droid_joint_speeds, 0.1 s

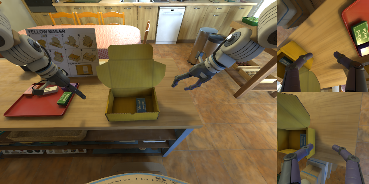R joints 119 44 -106 112 -61 12 -107, 437 -194 145, 24 34 -91, 5 -94 -34, 53, tips 0 -35 146, 0 34 147. L joints 121 47 -113 108 -69 16 30, 419 283 113, 14 -18 -97, 53 84 -8, 59, tips 0 39 146, 0 -37 146. Torso joints 465. Base. Head 0 48. Camera 103 1 482, 67 0 -75, 0 -100 0

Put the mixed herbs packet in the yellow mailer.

[0.02, 0.00, 0.01, 0.00, -0.01, 0.02, 0.01, 0.58, 0.000, 0.000, 0.000, 0.000, 0.000, 0.000, 0.07, 0.31, -0.48, -0.62, 0.21, 0.03, -0.04, 0.52, 0.000, 0.000, 0.000, 0.000, 0.000, 0.000, -0.008, 0.000, 0.000, 0.00, 0.00, 0.00]
